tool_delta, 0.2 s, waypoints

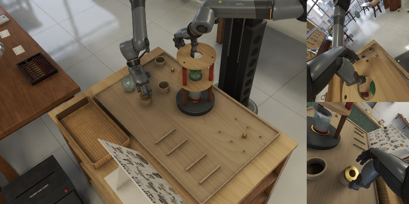R -139 1073 1013, 0 100 -2, 36 -2 -93, 71, tips 17 3 124, 28 91 125, 6 90 125, -13 40 67. L 69 854 1034, -1 100 -2, 68 -1 -74, 51, tips 17 -12 124, 27 -80 125, 6 -80 124, -14 -43 56. Base. Camera 1173, -7 75 65, 100 9 0

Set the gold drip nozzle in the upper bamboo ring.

R500500500500500500501t500500500i500500500m500500500r500500499 L501500502500500500485t503463490i498520496m500518495r500500500 B500500500
